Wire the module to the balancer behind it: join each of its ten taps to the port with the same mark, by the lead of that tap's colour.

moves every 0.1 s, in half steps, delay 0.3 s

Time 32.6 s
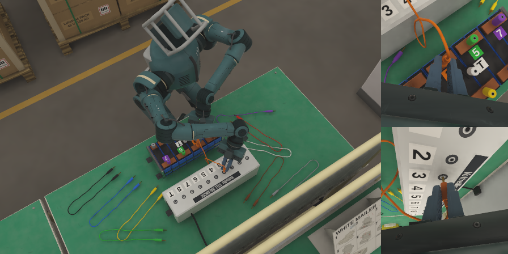C563 R524871382473582449588500453011e464816403 L496868416484582445404500528011e544808508

R500520500 L500518500
R500526498 L500524500
R500530498 L500526500
R500534498 L500530500
R500538498 L500536500
R500534498
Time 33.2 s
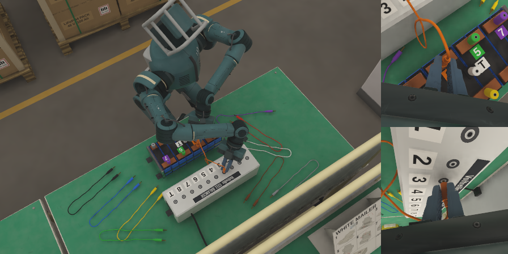C563 R524874382473581448588499453011e465818402 L495870416484581444404500528011e544808508

hold
hold
R500518498 L500516500
R500506496 L500504498
R500500496 L500500498
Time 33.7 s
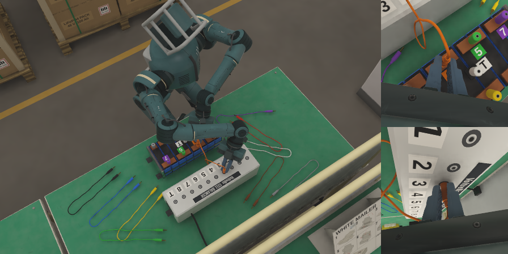C563 R524875382473580447588498453011e465818402 L495871416484580442404500527011e544808508

R500496498 L500496498
R500496498
hold
hold
R500496498500500500510 L500496498500500500510
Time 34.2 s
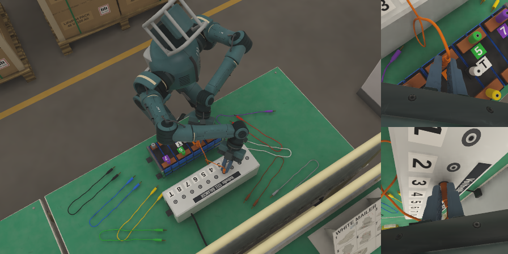C563 R524875382473582450588500453011e465818402 L495871416484582445404500528011e544809508

hold
hold
hold
R505486510 L503488510
R512460525 L508462529e510470529
R518432535502504494500 L510446553502498500500
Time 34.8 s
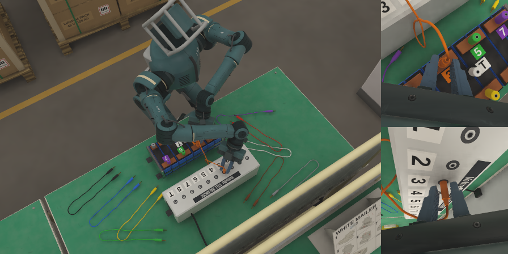C563 R524874382473582450588500453021e465818402 L495871416484582445404500528021e544809507

R516408535507510482500e492454522 L509448577506496498500
R510404527513522465524e471446518 L511468591512492499524
R503412516518538449500e450462504 L515490595518486499500
R501434514522548443500 L528504588520480499500
R505458520522554445500 L545504573518478499500
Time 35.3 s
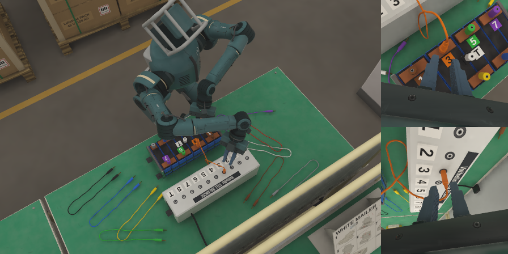C563 R528858389478586454585494448022e463808406 L498860429486584447403500526021e548799520

R510482533520556449500 L560498562518476499500e520486550
R515500541520556449500 L566496555516476499500e519488547
R513512541517552455500 L561498546514478499500e517494541
R512520533513542463500 L550500536512482501500e514498533
R509516521508526476500 L532500522508488501500
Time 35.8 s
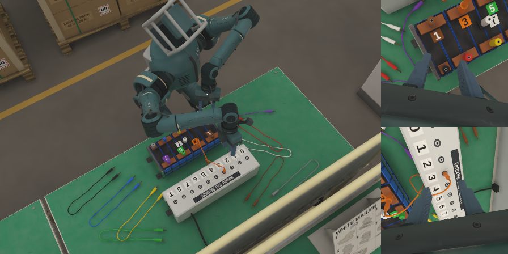C563 R530845395509596475542473413045e449807403 L509859450495591459400497506045e553793534

R503508510503512490500 L513500509
hold
hold
hold
B501501504
